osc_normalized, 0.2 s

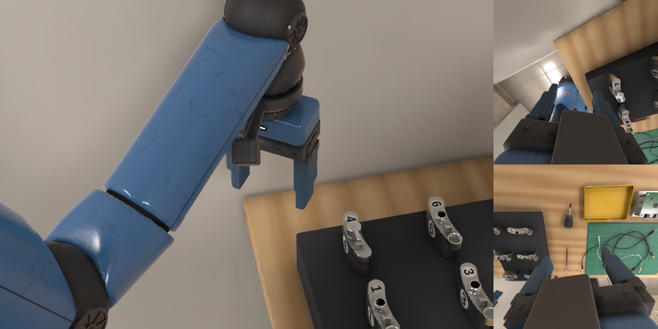R 651 57 240, 0 0 -100, 0 -100 0, 94. L 450 449 134, -1 0 -100, 68 -73 -1, 68. Camera 235 -134 784, 22 68 -71, 93 -36 -6

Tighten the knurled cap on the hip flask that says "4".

[0.000, 0.000, 0.000, 0.000, 0.000, 0.000, -1.00, 0.088, -0.097, 0.013, -0.004, -0.008, 0.550, -0.45]
